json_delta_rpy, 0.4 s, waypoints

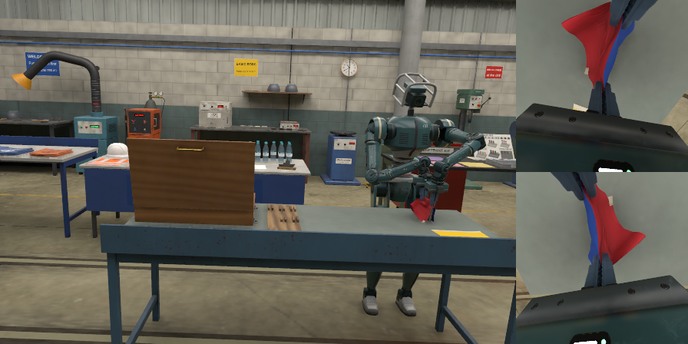R 358 -5 100, 13 1 -99, 12 -99 1, 3. L 461 6 101, -13 -2 -99, -12 99 -1, 4. Base. Camera 2493 -960 663, -98 0 -20, 0 100 3

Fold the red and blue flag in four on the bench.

{"right": {"position": {"x": 10.0, "y": -10.0, "z": 6.0}, "rotation": {"roll": -2.7, "pitch": 0.0, "yaw": 14.6}, "grip": 0.00}, "left": {"position": {"x": 4.0, "y": 12.0, "z": 8.0}, "rotation": {"roll": -2.8, "pitch": -0.5, "yaw": 14.1}, "grip": 0.00}, "base": {"forward": 0.0, "left": -0.3, "turn_left": 0.0}}
